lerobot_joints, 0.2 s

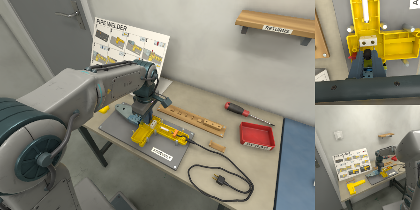R joints -8 8 10 109 -2 64 -84, 460 120 36, 0 0 -100, -98 -21 0, 14. Torso joints 253. Camera 192 -193 567, 49 46 -74, 67 -74 -3
{"j1.pos": -7.9, "j2.pos": 7.9, "j3.pos": 9.7, "j4.pos": 108.8, "j5.pos": -1.6, "j6.pos": 63.6, "j7.pos": -83.6, "grip.pos": 13, "t1.pos": 252.9}

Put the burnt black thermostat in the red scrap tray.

{"j1.pos": -7.9, "j2.pos": 7.2, "j3.pos": 9.7, "j4.pos": 107.5, "j5.pos": -1.4, "j6.pos": 65.7, "j7.pos": -83.8, "grip.pos": 9, "t1.pos": 253.0}
